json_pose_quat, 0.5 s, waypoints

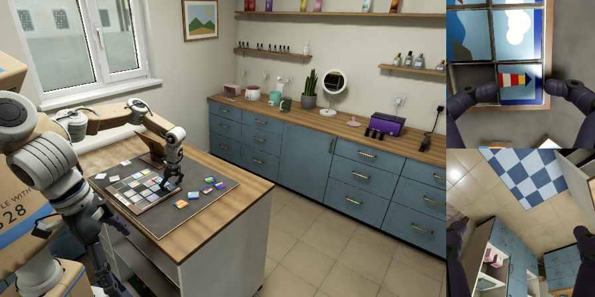R 439 -133 1249, 27 11 -96, -39 92 0, 126, tips 0 -74 146, 0 74 147. L 228 578 870, -18 10 -98, 50 86 -1, 50, tips 0 34 131, 0 -32 132. Base. Camera 703 -439 1675, -18 86 -47, 98 20 0
{"right": {"position": [0.439, -0.133, 1.249], "rotation": [0.144, -0.198, 0.969, 0.029], "gripper": 0.126, "thumb": [0.000, -0.074, 0.146], "index": [0.000, 0.074, 0.147]}, "left": {"position": [0.228, 0.578, 0.870], "rotation": [0.102, -0.259, -0.960, -0.025], "gripper": 0.050, "thumb": [0.000, 0.034, 0.131], "index": [0.000, -0.032, 0.132]}, "base": [0.000, 0.000, 0.000]}

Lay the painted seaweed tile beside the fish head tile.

{"right": {"rotation": [0.145, -0.197, 0.969, 0.030]}, "left": {"position": [0.245, 0.590, 0.887], "rotation": [0.107, -0.353, -0.929, -0.042], "gripper": 0.052, "thumb": [0.000, 0.035, 0.133], "index": [0.000, -0.034, 0.133]}}
